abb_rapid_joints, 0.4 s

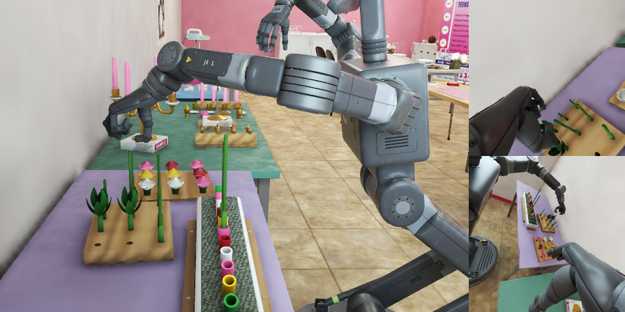R joints 38 110 15 109 145 -89 -27, 292 -330 396, 0 0 -100, 50 86 0, 96, tips 15 -12 123, 21 106 124, 4 106 125, -13 107 122, -28 104 102. L joints 120 48 -105 88 77 -57 42, 649 252 216, 9 -1 -100, -99 8 -9, 16, tips 17 -25 106, 17 -69 108, 6 -43 74, -10 -41 66, -22 -39 59. Torso joints 179. Base. Camera 385 1259 501, 2 -96 -29, -100 -3 3
T_ROB_R: MoveAbsJ [37.5,110.4,14.8,109.3,145.4,-89.1,-27.1], vmax, fine, tool0;
T_ROB_R: g_MoveTo 96.0;
T_ROB_R: Set_thumb [14.9,-12.0,123.1];
T_ROB_R: Set_index [21.1,105.6,124.2];
T_ROB_R: Set_middle [4.0,106.3,125.3];
T_ROB_R: Set_ring [-12.5,106.7,121.6];
T_ROB_R: Set_little [-28.2,104.4,102.2];
T_ROB_L: MoveAbsJ [120.5,47.7,-104.6,88.3,76.9,-57.4,41.9], vmax, fine, tool0;
T_ROB_L: g_MoveTo 16.5;
T_ROB_L: Set_thumb [17.3,-24.8,106.1];
T_ROB_L: Set_index [17.0,-69.1,107.8];
T_ROB_L: Set_middle [6.4,-43.5,73.8];
T_ROB_L: Set_ring [-10.0,-40.6,65.9];
T_ROB_L: Set_little [-21.8,-39.1,59.2];
Set_torso [179.1];
Set_base [0.0,0.0,0.0];

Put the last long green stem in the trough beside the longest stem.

T_ROB_L: MoveAbsJ [118.8,47.7,-104.9,88.7,74.5,-55.7,43.6], vmax, fine, tool0;
T_ROB_L: g_MoveTo 17.0;
T_ROB_L: Set_thumb [17.2,-24.8,106.1];
T_ROB_L: Set_index [17.4,-68.3,107.7];
T_ROB_L: Set_middle [5.7,-43.5,73.2];
T_ROB_L: Set_ring [-10.0,-40.7,65.7];
T_ROB_L: Set_little [-21.6,-39.1,59.1];
Set_base [0.0,0.2,0.0];
